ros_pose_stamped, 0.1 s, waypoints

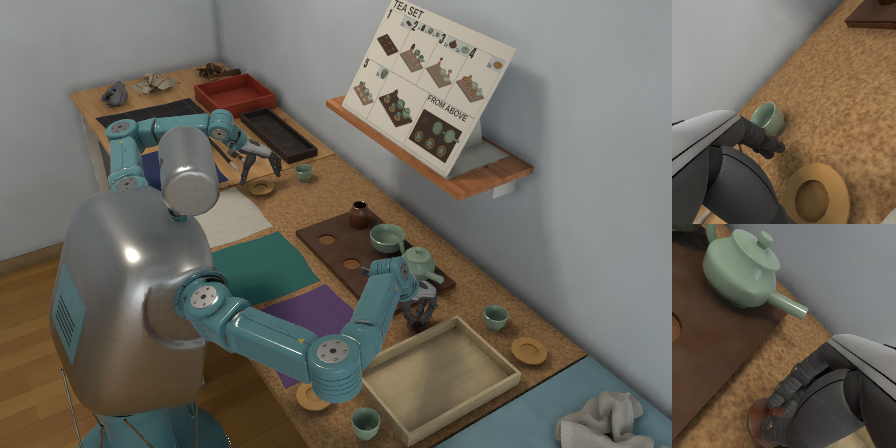R 615 -353 30, 0 0 -100, 100 1 0, 8, tips 15 33 124, 21 55 126, 4 57 125. L 581 364 55, 0 0 -100, -100 9 0, 96, tips 15 13 123, 21 -103 125, 4 -108 124. Base. Camera -155 -1162 1098, 45 67 -59, 84 -55 1
right_pose: {position: {x: 0.6147, y: -0.3532, z: 0.0299}, orientation: {x: 0.702, y: 0.712, z: 0.001, w: 0.001}}
right_gripper: {position: 0.0076}
right_thumb: {thumb_x: 0.0153, thumb_y: 0.0334, thumb_z: 0.1239}
right_index: {index_x: 0.0207, index_y: 0.0553, index_z: 0.1256}
right_middle: {middle_x: 0.0040, middle_y: 0.0567, middle_z: 0.1249}
left_pose: {position: {x: 0.5805, y: 0.3643, z: 0.0555}, orientation: {x: 0.676, y: -0.737, z: 0.001, w: 0.001}}
left_gripper: {position: 0.0960}
left_thumb: {thumb_x: 0.0153, thumb_y: 0.0133, thumb_z: 0.1226}
left_index: {index_x: 0.0208, index_y: -0.1032, index_z: 0.1250}
left_middle: {middle_x: 0.0041, middle_y: -0.1075, middle_z: 0.1244}
base: {forward: 0.0000, left: 0.0000, turn_left: 0.000}

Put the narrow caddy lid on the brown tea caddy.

right_pose: {position: {x: 0.6147, y: -0.3497, z: 0.0547}, orientation: {x: 0.702, y: 0.712, z: 0.001, w: 0.001}}
right_gripper: {position: 0.0000}
right_thumb: {thumb_x: 0.0161, thumb_y: 0.0422, thumb_z: 0.1215}
right_index: {index_x: 0.0207, index_y: 0.0484, index_z: 0.1226}
right_middle: {middle_x: 0.0043, middle_y: 0.0538, middle_z: 0.1237}
left_pose: {position: {x: 0.5804, y: 0.3643, z: 0.0555}, orientation: {x: 0.672, y: -0.741, z: -0.004, w: -0.002}}
left_gripper: {position: 0.0958}
left_thumb: {thumb_x: 0.0152, thumb_y: 0.0135, thumb_z: 0.1229}
left_index: {index_x: 0.0209, index_y: -0.1070, index_z: 0.1235}
left_middle: {middle_x: 0.0041, middle_y: -0.1076, middle_z: 0.1243}
base: {forward: 0.0001, left: -0.0001, turn_left: 0.000}
